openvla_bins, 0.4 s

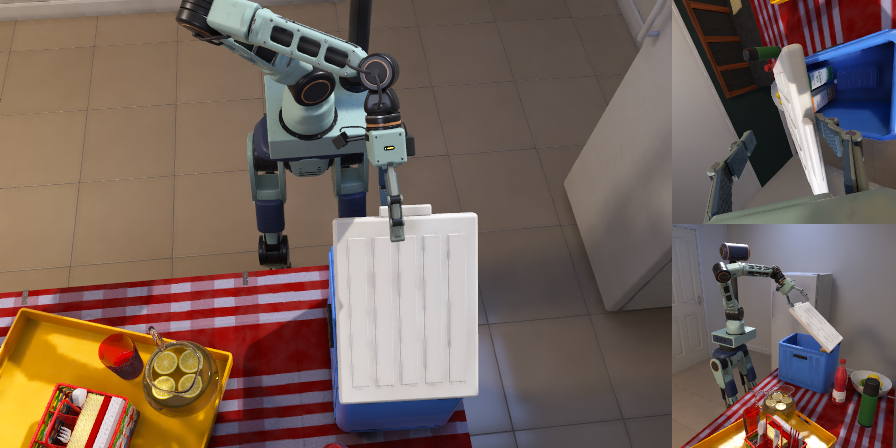R 105 3 1212, 11 96 25, -7 -24 97, 100. Camera 1602, 2 -50 -86

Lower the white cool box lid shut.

133 128 199 150 116 162 222
